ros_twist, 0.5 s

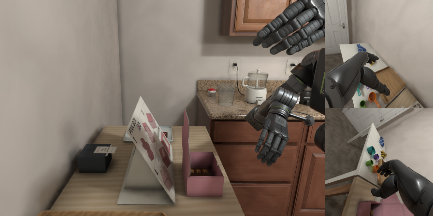R 343 166 177, 46 15 -88, 16 96 24, 54, tips 15 12 124, 21 81 125, 4 81 125, -12 82 122, -28 84 109. L 473 363 533, 78 -14 -60, -25 -96 -10, 96, tips 15 12 123, 21 -106 124, 4 -106 125, -13 -107 122, -28 -104 102. Base. Camera 653 834 540, 1 -96 -29, -100 -1 0

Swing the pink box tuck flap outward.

right_twist: {linear: {x: 0.006, y: -0.002, z: -0.002}, angular: {x: 0.00, y: 0.00, z: 0.00}}
right_gripper: {position: 0.054}
right_thumb: {thumb_x: 0.000, thumb_y: 0.000, thumb_z: 0.000}
right_index: {index_x: 0.000, index_y: 0.000, index_z: 0.000}
right_middle: {middle_x: 0.000, middle_y: 0.000, middle_z: 0.000}
right_ring: {ring_x: 0.000, ring_y: 0.000, ring_z: 0.000}
right_little: {little_x: 0.000, little_y: 0.000, little_z: 0.000}
left_twist: {linear: {x: 0.009, y: -0.003, z: -0.002}, angular: {x: 0.00, y: 0.00, z: 0.00}}
left_gripper: {position: 0.096}
left_thumb: {thumb_x: 0.000, thumb_y: 0.000, thumb_z: 0.000}
left_index: {index_x: 0.000, index_y: 0.000, index_z: 0.000}
left_middle: {middle_x: 0.000, middle_y: 0.000, middle_z: 0.000}
left_ring: {ring_x: 0.000, ring_y: 0.000, ring_z: 0.000}
left_little: {little_x: 0.000, little_y: 0.000, little_z: 0.000}
cmd_vel: {linear: {x: 0.002, y: -0.003}, angular: {z: -0.001}}
